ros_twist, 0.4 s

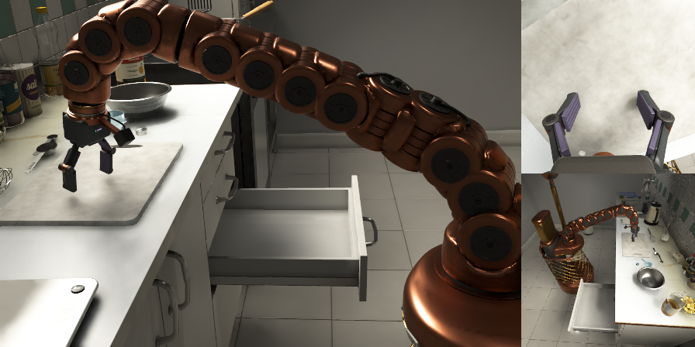R 774 -79 909, 19 -9 -98, -42 -91 0, 80. Camera 327 895 1336, 11 -91 -39, -99 -10 -5

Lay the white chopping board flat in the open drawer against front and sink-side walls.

twist: {linear: {x: -0.002, y: -0.001, z: -0.044}, angular: {x: 0.00, y: 0.00, z: 0.00}}
gripper: {position: 0.080}
